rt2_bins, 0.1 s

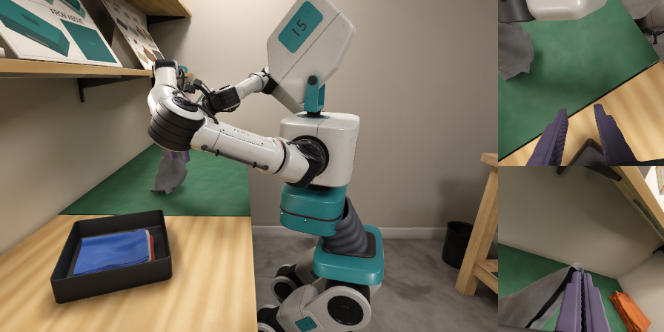R 560 18 309, 92 -27 -28, -6 -82 57, 2. L 441 191 201, 4 -20 -98, -100 0 -4, 38. Base. Camera -77 876 443, 36 -88 -31, -92 -39 2

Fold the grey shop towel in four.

0 129 126 126 128 129 127 255 128 128 128 128 128 128 179 128 128 128
